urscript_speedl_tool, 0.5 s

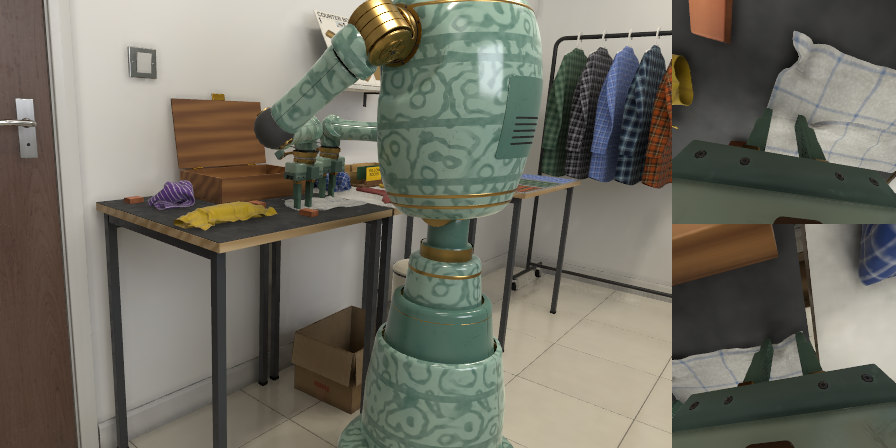R -20 280 1680, -4 100 2, 65 0 76, 33. L -85 278 1484, -2 100 3, 67 -1 75, 33. Base. Camera 1094, 1 22 98, 100 -4 0

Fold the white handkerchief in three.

speedl(in_tool([0.000, 0.000, 0.000, 0.00, 0.00, 0.00]), a=5) # right
rq_move(180) # right
speedl(in_tool([0.043, 0.002, -0.046, 0.02, 0.00, 0.00]), a=5) # left
rq_move(179) # left
set_base([0.000, 0.000, 0.000])
